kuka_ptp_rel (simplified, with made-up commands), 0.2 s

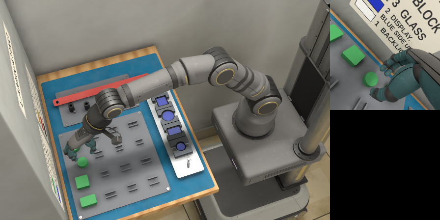R joints 6 33 12 63 -10 48 6, 646 26 874, -1 0 -100, 100 1 -1, 36, tips 13 16 104, 20 64 105, 5 64 105. Torso joints 338. Base. Camera 614 655 1980, -18 -52 -83, -94 33 0

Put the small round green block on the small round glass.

PTP_REL {A1 -0.17, A2 0.39, A3 -0.18, A4 0.95, A5 -0.17, A6 -1.32, A7 0.30}
GRIP(36.8)
SET_thumb({thumb_x 0.0, thumb_y -3.7, thumb_z -0.3})
SET_middle({middle_x 0.0, middle_y 1.9, middle_z 0.0})
